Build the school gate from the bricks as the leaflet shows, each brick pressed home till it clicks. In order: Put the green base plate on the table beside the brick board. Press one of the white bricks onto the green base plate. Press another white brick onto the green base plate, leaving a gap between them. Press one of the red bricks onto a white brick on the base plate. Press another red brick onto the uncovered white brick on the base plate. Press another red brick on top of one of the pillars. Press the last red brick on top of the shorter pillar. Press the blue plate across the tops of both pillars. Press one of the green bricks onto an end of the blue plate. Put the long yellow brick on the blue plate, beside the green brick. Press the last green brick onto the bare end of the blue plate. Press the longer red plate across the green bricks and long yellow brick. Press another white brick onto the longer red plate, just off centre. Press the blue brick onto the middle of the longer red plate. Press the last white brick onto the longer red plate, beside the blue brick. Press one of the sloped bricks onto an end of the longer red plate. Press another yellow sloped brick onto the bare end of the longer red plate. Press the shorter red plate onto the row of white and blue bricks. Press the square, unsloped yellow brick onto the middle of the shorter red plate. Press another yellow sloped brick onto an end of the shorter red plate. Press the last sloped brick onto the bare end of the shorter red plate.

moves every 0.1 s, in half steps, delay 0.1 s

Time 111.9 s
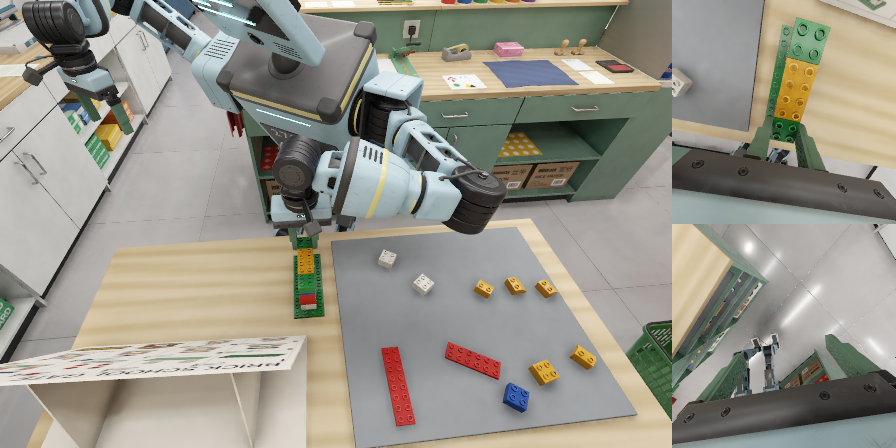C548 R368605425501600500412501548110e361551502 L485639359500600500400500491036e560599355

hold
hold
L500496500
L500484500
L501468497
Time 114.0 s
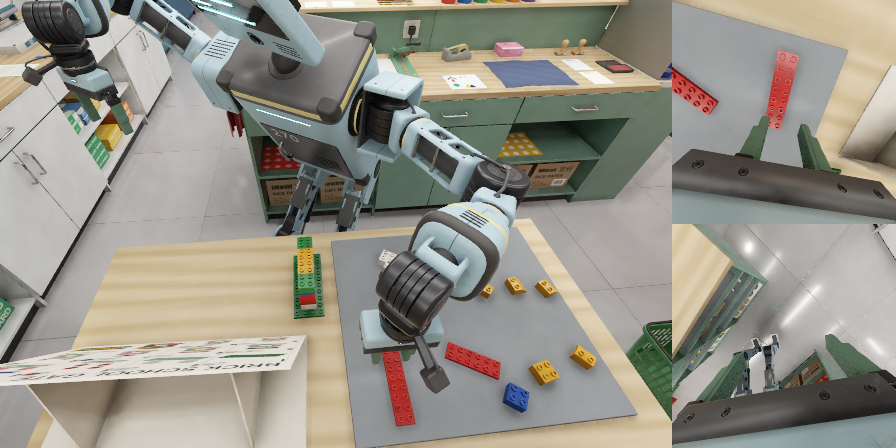C548 R368604425501600500412501548110e361551502 L528644298500600500401500490041e572600359

L507508484
hold
L499500498
hold
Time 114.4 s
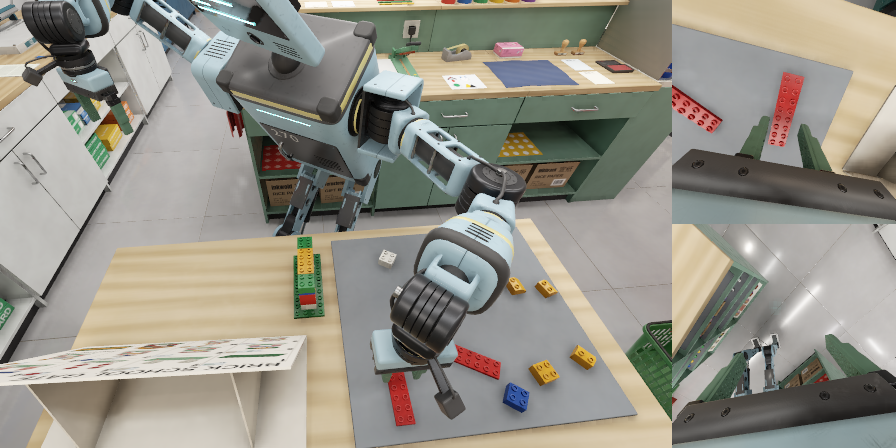C548 R368604425501600500412501548110e361551502 L529645295500600500401500490041e571601359

L500500500
L500508500
L502518499
L500530500
L500536500
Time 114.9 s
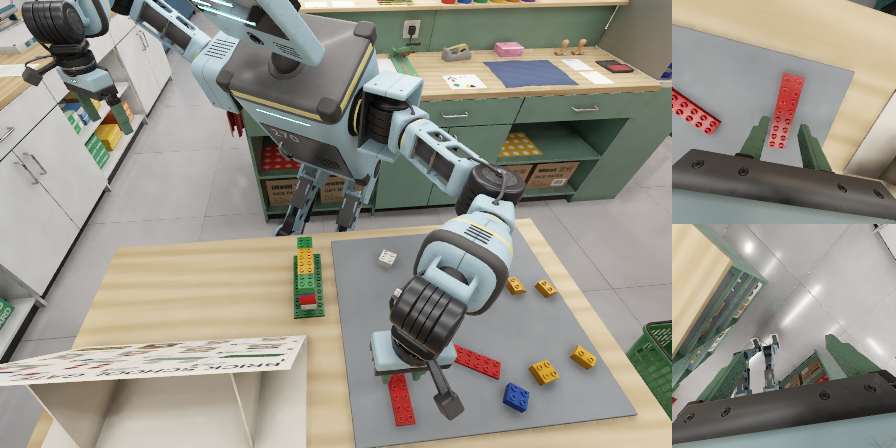C548 R368604425501600500412501548110e361551502 L529648295500600500401500490041e571602359

L500536500
L500530500
L500520500
L500510500
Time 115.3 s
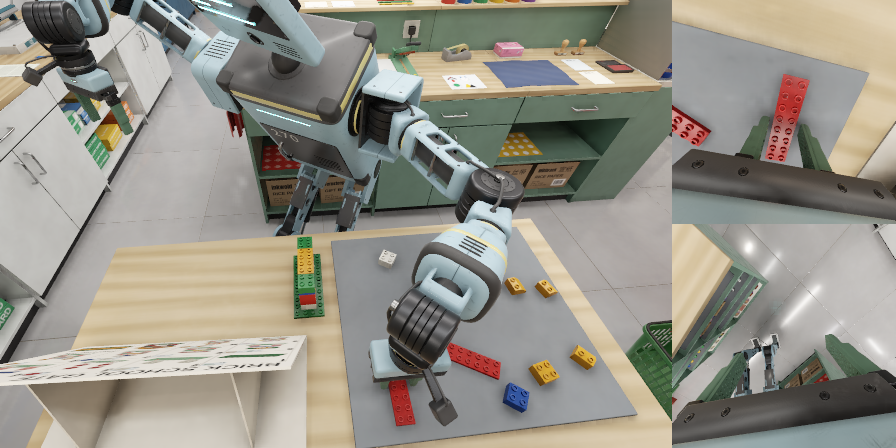C548 R368604425501600500412501548110e361551502 L529655295500600500401500490041e572604359

hold
L500502500500500500460
hold
hold
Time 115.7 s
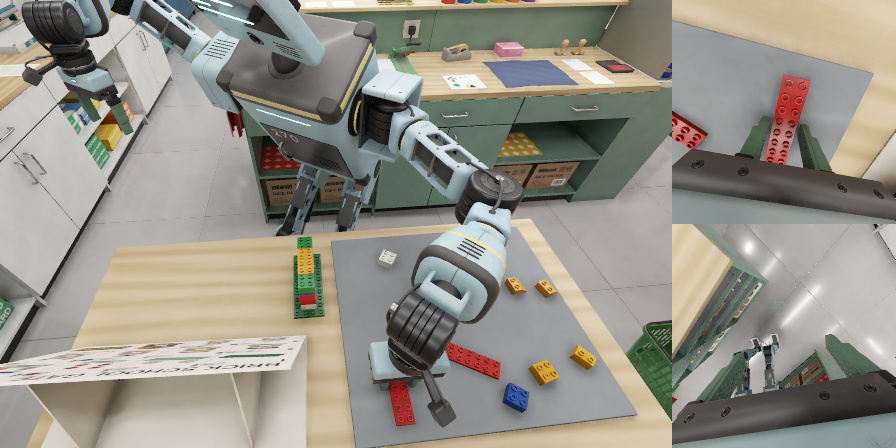C548 R368604425501600500412501548110e361551502 L530656295500600500401500490031e572604359

hold
L498500501
L498488501
L498468501
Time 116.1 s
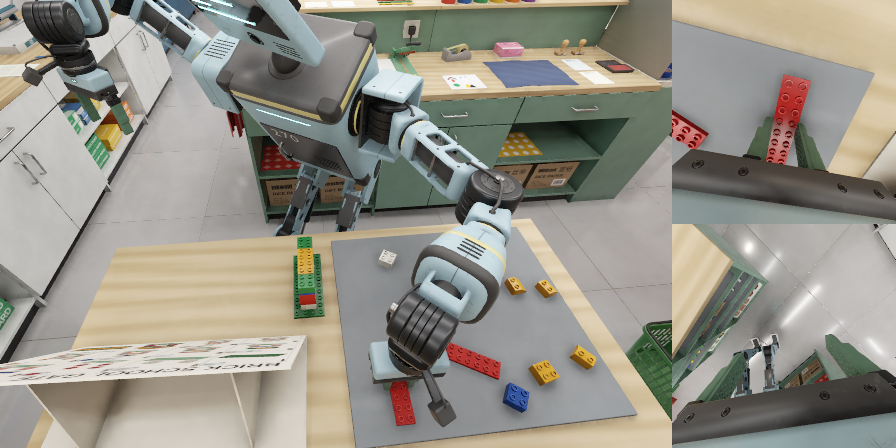C548 R368605425501600500412501548110e361551502 L529655295500600500401500490031e572604359

L497438503
L491418510
L474422532
L458438556502500499500e506474504
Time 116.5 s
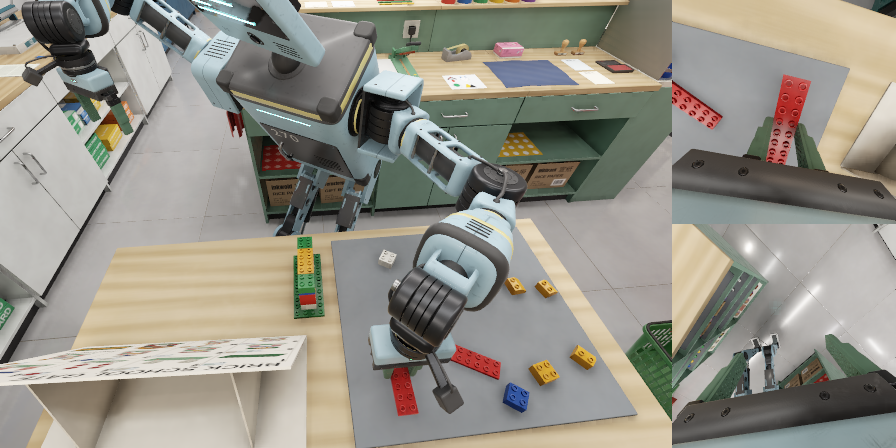C548 R368604425501600500412501548110e361550502 L526640298500600499401500490031e571599359

L447450571
L442460575
L439474579
L435482580
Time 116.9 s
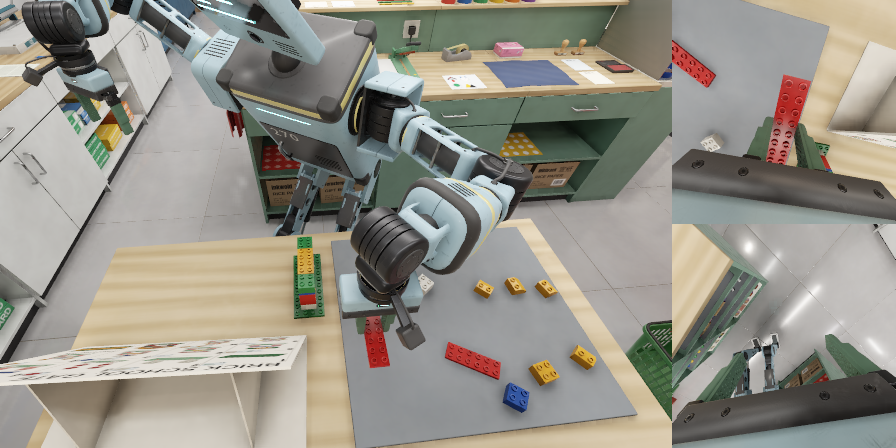C548 R368605425501600500412500548110e361550502 L514631314500600499401500490031e572596360

L434492583
L434498583e483492494
L434502583502502499500e477492490
L434502583e469490489
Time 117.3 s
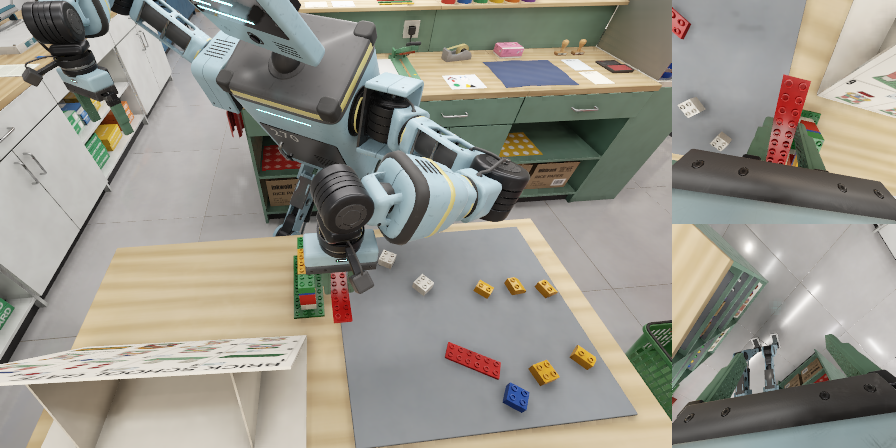C548 R368604425501600500412501548110e361551502 L500630332500600500400500490031e568595358

L438504577
L446508569
L460506551
L476506531
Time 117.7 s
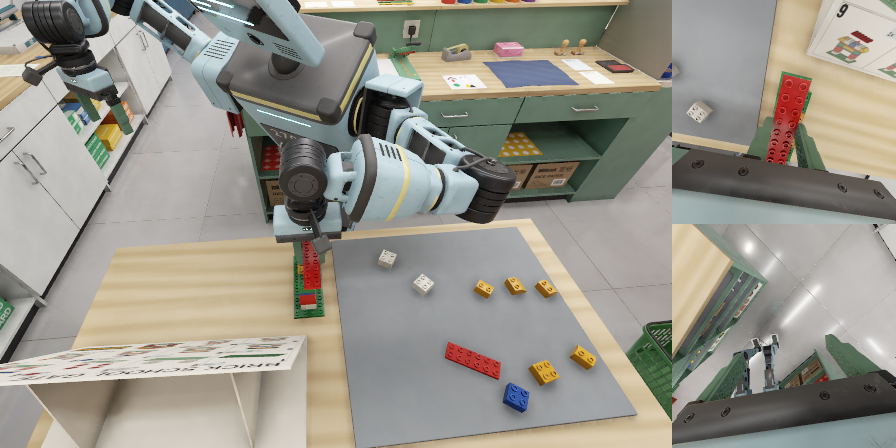C548 R368604425501600500412501548110e361551502 L488631346501600500400501491031e561593356

L488504513
hold
hold
hold
L501506497
